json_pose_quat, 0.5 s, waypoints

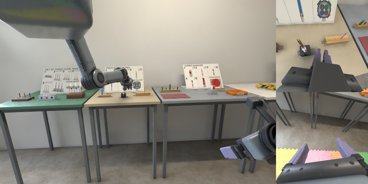R 444 -307 83, 42 64 -65, 91 -30 30, 94. L 499 590 97, 52 53 -67, 72 -70 0, 12. Base. Camera 12 -477 340, 46 86 -24, 88 -47 -2
{"right": {"position": [0.444, -0.307, 0.083], "rotation": [0.120, -0.697, -0.581, -0.403], "gripper": 0.094}, "left": {"position": [0.499, 0.590, 0.097], "rotation": [0.156, -0.843, -0.356, -0.372], "gripper": 0.012}, "base": [0.000, 0.000, 0.000]}

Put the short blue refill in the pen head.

{"left": {"position": [0.606, 0.578, 0.077], "rotation": [0.137, -0.859, -0.303, -0.389]}}
